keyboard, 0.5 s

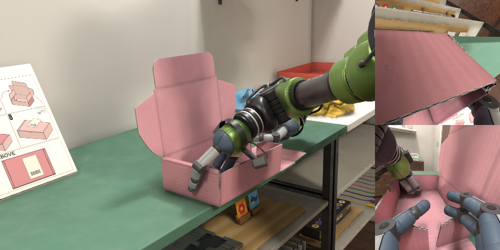R 128 289 966, -85 5 -52, -52 -16 84, 22, tips 0 -20 145, 12 22 146, -12 17 145. L 3 337 792, -63 78 -7, -46 -44 -77, 9, tips 0 15 145, 12 -12 144, -12 -10 144. Base. Camera 1189, -1 26 97, 100 6 0

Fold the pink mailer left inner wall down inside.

R> z5 L> s1 i8 e4 l6 x9
